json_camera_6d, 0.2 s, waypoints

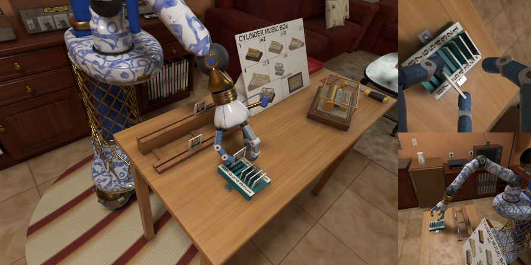R 118 55 619, 34 89 31, -43 44 -79, 54, tips 0 -36 146, 28 16 146, -31 18 146. Base. Camera 555, 7 -74 -67
{"arm": {"position": [0.118, 0.055, 0.619], "rotation": [0.833, -0.138, -0.536, -0.434, 0.439, -0.787], "gripper": 0.054, "thumb": [0.000, -0.036, 0.146], "index": [0.028, 0.016, 0.146], "middle": [-0.031, 0.018, 0.146]}, "base": [0.000, 0.000, 0.000]}

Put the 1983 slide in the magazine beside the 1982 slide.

{"arm": {"position": [0.134, 0.072, 0.627], "rotation": [0.834, -0.145, -0.532, -0.431, 0.430, -0.793], "gripper": 0.038, "thumb": [0.000, -0.033, 0.146], "index": [0.028, 0.017, 0.146], "middle": [-0.028, 0.014, 0.145]}, "base": [0.000, 0.000, 0.000]}
